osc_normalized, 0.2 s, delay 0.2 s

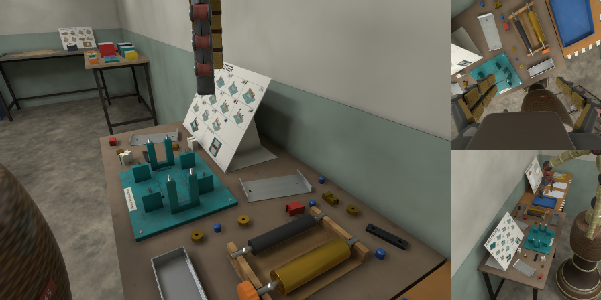R 482 104 348, 0 0 -100, -4 -100 0, 132. Base. Camera 484 -253 433, 5 87 -49, 100 -7 -3

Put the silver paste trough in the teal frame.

[-0.104, -0.137, -0.267, 0.003, 0.008, -0.307, -0.35, 0.000, 0.000, 0.000]
